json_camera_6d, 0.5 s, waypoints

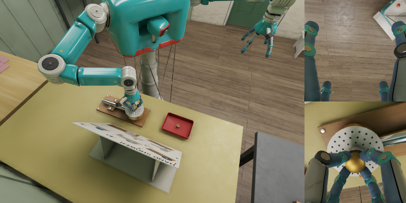R -98 24 851, 2 60 80, -13 -79 60, 24, tips 0 -18 123, 19 0 123, 0 19 123, -19 0 124. L 483 -260 755, 2 58 81, -90 37 -24, 126, tips 0 73 123, 73 0 123, 0 -73 123, -73 0 123. Base. Camera 792, -2 -59 -81
{"right": {"position": [-0.098, 0.024, 0.851], "rotation": [-0.992, 0.110, -0.063, -0.126, -0.791, 0.599], "gripper": 0.024, "thumb": [0.000, -0.018, 0.123], "index": [0.019, 0.000, 0.123], "middle": [0.000, 0.019, 0.123], "ring": [-0.019, 0.000, 0.124]}, "left": {"position": [0.483, -0.260, 0.755], "rotation": [0.441, 0.724, -0.530, -0.897, 0.368, -0.244], "gripper": 0.126, "thumb": [0.000, 0.073, 0.123], "index": [0.073, 0.000, 0.123], "middle": [0.000, -0.073, 0.123], "ring": [-0.073, 0.000, 0.123]}, "base": [0.000, 0.000, 0.000]}

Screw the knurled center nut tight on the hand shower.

{"right": {"position": [-0.098, 0.023, 0.851], "rotation": [-0.492, -0.691, 0.530, 0.871, -0.399, 0.288], "gripper": 0.009, "thumb": [0.000, -0.004, 0.116], "index": [0.000, 0.000, 0.113], "middle": [0.000, -0.001, 0.113], "ring": [0.002, 0.000, 0.112]}, "left": {"position": [0.483, -0.260, 0.754], "rotation": [0.430, 0.728, -0.534, -0.902, 0.360, -0.237], "gripper": 0.126, "thumb": [0.000, 0.073, 0.123], "index": [0.073, 0.000, 0.123], "middle": [0.000, -0.073, 0.123], "ring": [-0.073, 0.000, 0.123]}, "base": [0.000, 0.000, 0.001]}
